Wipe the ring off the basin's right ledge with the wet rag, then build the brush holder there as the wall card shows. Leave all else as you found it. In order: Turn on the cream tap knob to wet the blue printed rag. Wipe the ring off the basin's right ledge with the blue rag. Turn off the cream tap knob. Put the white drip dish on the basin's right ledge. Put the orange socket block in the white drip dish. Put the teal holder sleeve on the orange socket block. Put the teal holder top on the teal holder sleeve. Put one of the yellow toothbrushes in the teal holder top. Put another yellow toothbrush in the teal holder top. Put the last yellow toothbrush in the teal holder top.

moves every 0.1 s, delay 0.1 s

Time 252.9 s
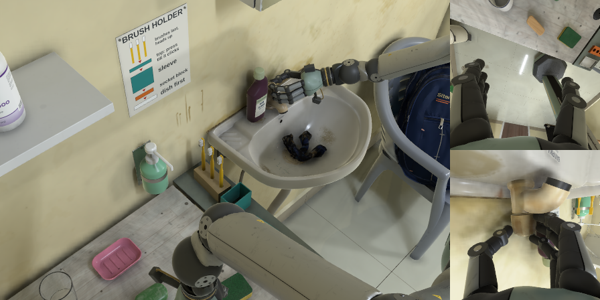C548 R539768553405531501499500400039t500470645i523522647m500527647r477513647e663699524 L488726343501600501551499586126t500576645i523426647m500426647r477426647e544628298

Rr500494500
Rt500501500r500499500
Rt500509498i500495499m500495499r500497498
Rt500513496i500493498m500493498r500496497
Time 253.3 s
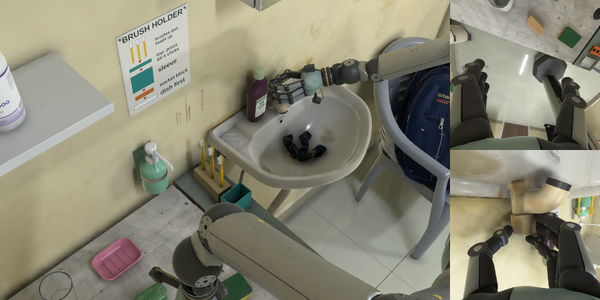C548 R539768553405531501499500400039t500470645i523522647m500527647r477507647e663699524 L488726343501600501551499586126t500576645i523426647m500426647r477426647e544628298

hold
Rt500514496i500491497m500493498r500496498
Rt500516495i500490497m500492498r500496498
Rt500518494i500488496m500490498r500496498
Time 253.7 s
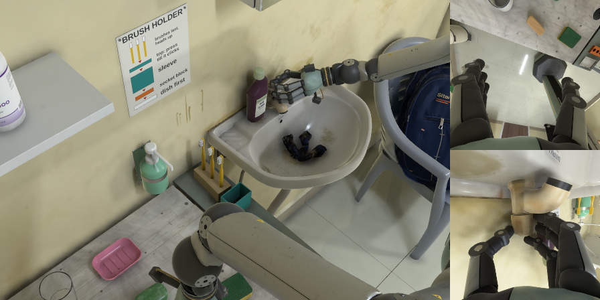C548 R539769553405531501499500400034t500473644i523522647m500525646r477503644e663699524 L488726343501600501551499586126t500576645i523426647m500426647r477426647e544628298

Rt500520493i500487496m500489497r500496498
Rt500522491i500485495m500487496r500496498
R500499499501499501500t500523491r500496498
R499499499501496501500t500524491i500483495m500485496r500496499
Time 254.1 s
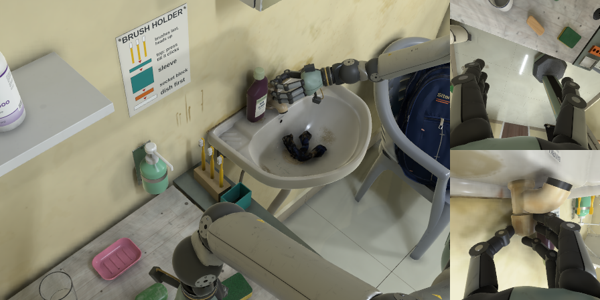C548 R539769553405531501499500400033t500474644i523522647m500525646r477499642e663699524 L488726343501600501551499586126t500576645i523426647m500426647r477426647e544628298

R497499499501494500500
R496499499501493500500i500483494
R495499499501492500500
R494499498501492500500
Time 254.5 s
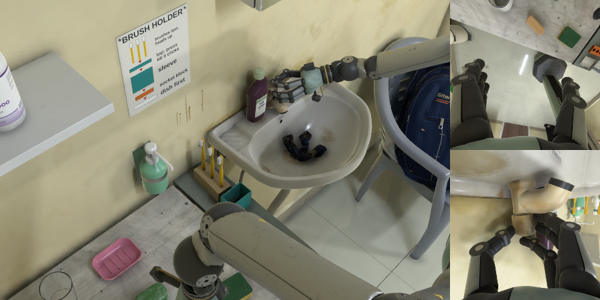C548 R539769553405531494506499400032t500475644i523523647m500526646r477495641e660700524 L488726343501600501551499586126t500576645i523426647m500426647r477426647e544628298

R494498498501491500500t500521492i500480493m500483495
R493498497501491500500
R493498496502491501500
R493498496502491501500t500519494i500478492m500482494
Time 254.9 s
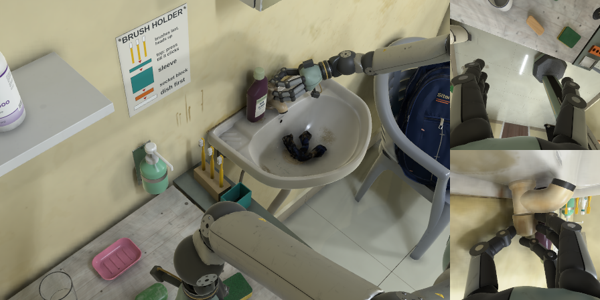C548 R539769554406531483517499401031t500477642i523524648m500527647r477495641e657701523 L488726344501600501551499586126t500576645i523426647m500426647r477426647e544628298

R493498496502491500500
R493498495502490500500
R493498495502490501500
R493498494502490501500
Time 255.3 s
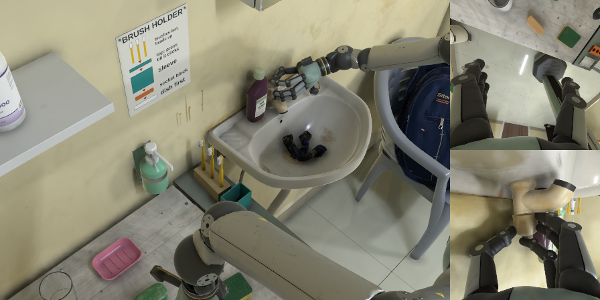C548 R539769554409531473528499404031t500478642i523525648m500527647r477495641e652704523 L488726344501600500551499586126t500576645i523426647m500426647r477426647e544628298

R493498494502490501500
R492498494502490500500t500521492i500482494m500484495
R491498494502491500500
hold
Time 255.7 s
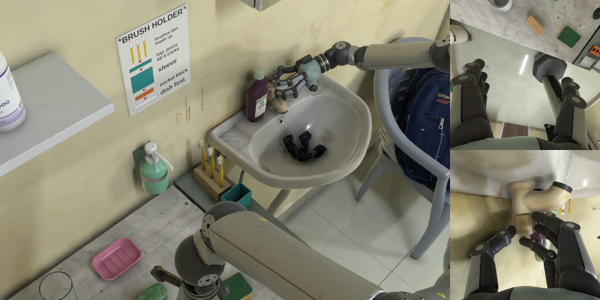C548 R540769555412531465537499407030t500476644i523520646m500524646r477495641e647707521 L489726343500600501551499586126t500576645i523426647m500426647r477426647e544628298

hold
hold
hold
hold
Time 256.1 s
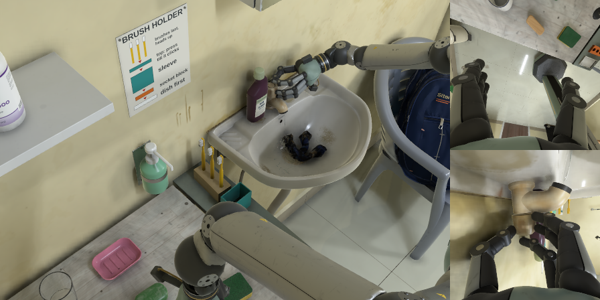C548 R540769555412530464537499407029t500476644i523520646m500524646r477495641e646708521 L489726343500600501551499586126t500576645i523426647m500426647r477426647e544628298

hold
hold
hold
hold
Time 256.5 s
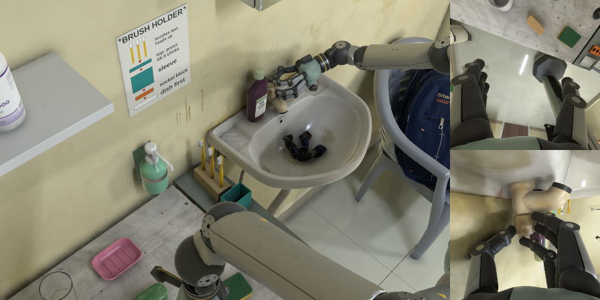C548 R540769555412531464537499407029t500476644i523520646m500524646r477495641e646708521 L489726343500600501551499586126t500576645i523426647m500426647r477426647e544628298

hold
hold
hold
hold
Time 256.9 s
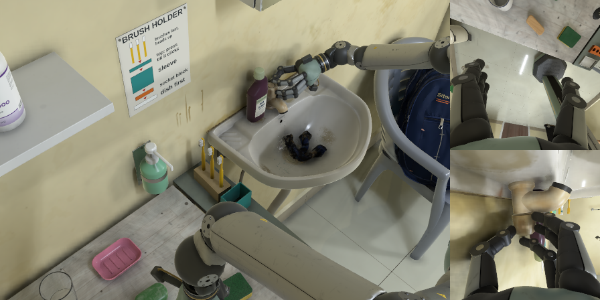C548 R540769555412531464537499407029t500476644i523520646m500524646r477495641e646708521 L489726343500600501551499586126t500576645i523426647m500426647r477426647e544628298

R492498494501497500500t500513496i500492498m500493498
R494498495501499500500t500501500i500499500m500499500
R496498495501501500500t500499500i500501500m500501500r500501500
R497498495501503501500
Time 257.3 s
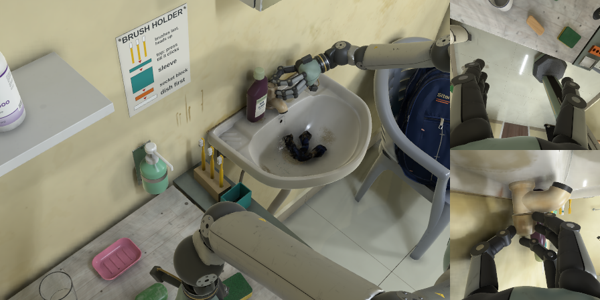C548 R540769555411531466536499407031t500476644i523521646m500525646r477495641e648707521 L488726343501600500551499586126t500576645i523426647m500426647r477426647e544628298

R498498495501502501500t500499500i500501500r500502500
Rt500499500m500501500
Rt500496500i500506501m500504500r500505501
Rt500491500i500511501m500508500r500515503
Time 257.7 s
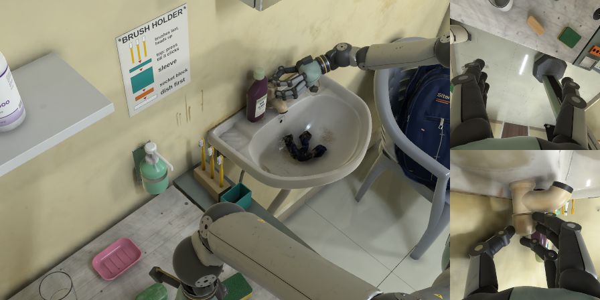C548 R540768554410531469533500406034t500474644i523520645m500526646r477496641e651705522 L488726343501600501551499586126t500576645i523426647m500426647r477426647e544628298

Rt500489500i500512501m500506500r500518504
R499499497t500492501i500512501m500503500r500519504
Ri500511501m500499500r500520503
R500500499500501500500t500496501i500510502m500498500r500517502
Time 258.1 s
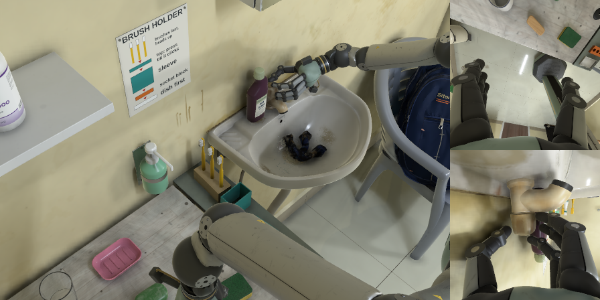C548 R539768553410531469533500406049t500466644i523527646m500532646r477512645e651705522 L488726343501600501551499586126t500576645i523426647m500426647r477426647e544628297

R501500499500506500500m500497500
R501500498500511500500
R502500496500514500500t500499500i500503500e516488504
R502500496500515500500t500501500i500500501
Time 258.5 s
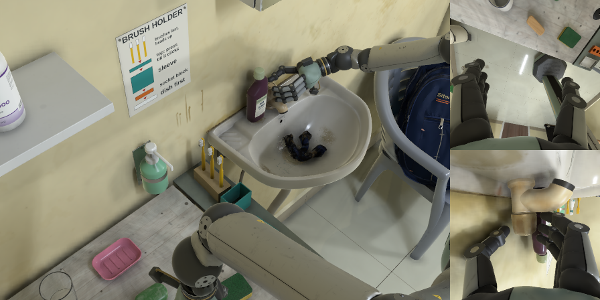C548 R539768554408531477524500403049t500464645i523535647m500530646r477528647e655702523 L488726343501600501551499586126t500576645i523426647m500426647r477426647e544628298

R502499497500515500500t500503500i500498500
R501499497500513500500t500504500i500496500
R500498497500508500500t500504500i500495499
Rt500504500i500495499
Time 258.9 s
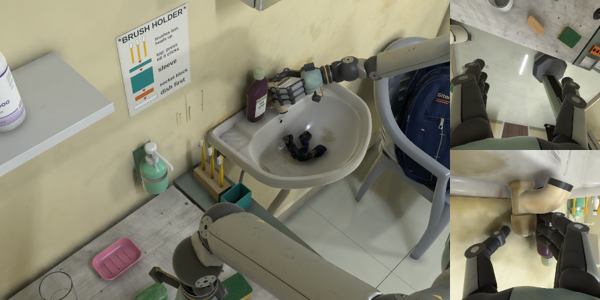C548 R539768553405531497503500400047t500465645i523534647m500529646r477529647e661699524 L488726343501600501551499586126t500576645i523426647m500426647r477426647e544628298

hold
hold
R501499499
hold
